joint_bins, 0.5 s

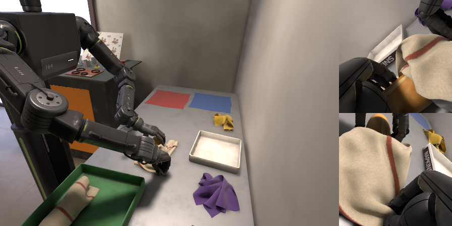R joints 60 22 -95 48 120 -36 -69, 579 -97 815, 1 2 -100, 34 94 2, 0, tips 12 29 105, 18 42 105, 5 42 106, -11 38 102, -23 40 92. L joints 37 17 -81 84 -15 -71 92, 523 28 828, 29 4 -96, -95 -13 -29, 48, tips 13 -10 104, 19 -72 105, 3 -70 105, -11 -71 102, -23 -74 92. Torso joints 830. Base. Camera 755 -643 1383, -22 85 -48, 97 26 3

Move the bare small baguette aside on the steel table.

128 128 128 127 128 128 127 0 128 128 128 128 128 128 128 128 128 128 128 128 128 128 128 129 139 126 136 130 130 130 106 128 128 128 128 128 128 128 128 128 128 128 128 128 128 128 129 128 128 128
